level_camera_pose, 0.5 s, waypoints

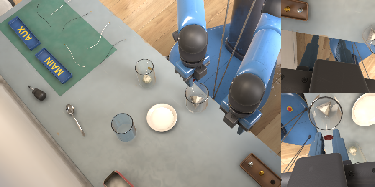R 40 1007 522, 0 100 0, -79 0 -62, 19. L 153 981 359, 0 100 0, -67 0 74, 35. Camera 1161, -11 90 43, 99 12 0
R510752380500600500421500438019 L538745340500600500433500574035

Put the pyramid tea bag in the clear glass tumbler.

R504765389500600500421500438018
